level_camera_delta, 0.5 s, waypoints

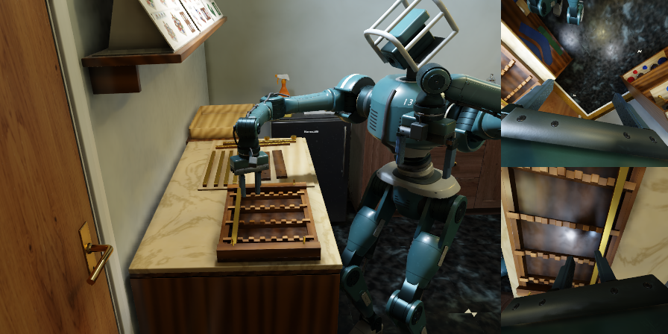R -26 586 1177, -1 100 0, -93 -1 -36, 37. L 395 408 919, 1 100 0, 62 0 -79, 110. Base. Camera 708, -2 39 92, 100 4 0

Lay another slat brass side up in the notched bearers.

R488502694500461500502 L500500500 B500500500
